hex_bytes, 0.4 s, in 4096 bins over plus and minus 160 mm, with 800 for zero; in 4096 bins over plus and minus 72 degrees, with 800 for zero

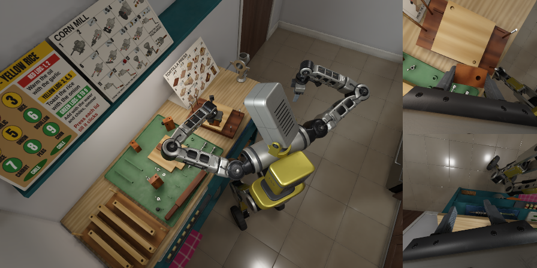R 445 1062 834, 0 100 0, -24 0 -97, 63. L -28 1100 722, 9 95 31, 95 1 -30, 59. Base. Camera 1279, -8 87 49, 100 9 0

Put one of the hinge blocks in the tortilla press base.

8008008008008008006DB8E2B778E87B381F8E78D0800800800
